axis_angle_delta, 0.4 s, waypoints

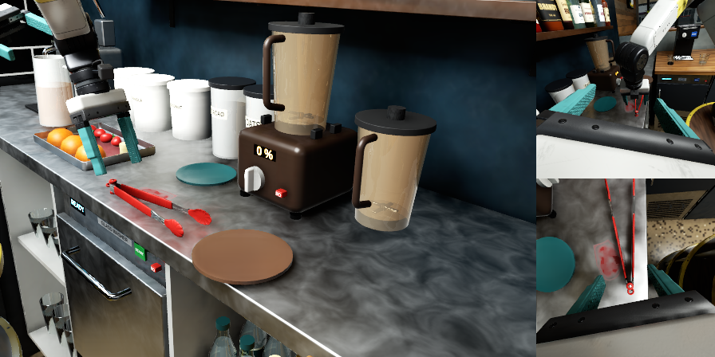R 519 -79 1002, 7 -35 -93, -98 -20 0, 80. L 476 172 1219, 29 -93 -24, -92 -21 -32, 110. Camera 75 -927 1343, 67 64 -37, 70 -71 4

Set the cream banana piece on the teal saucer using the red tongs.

right position: 0.2 -7.1 -1.8; rotation: -0.01 0.02 -1.00 5.8
left position: 0.0 0.0 0.0; rotation: 0.51 -0.85 0.08 0.1
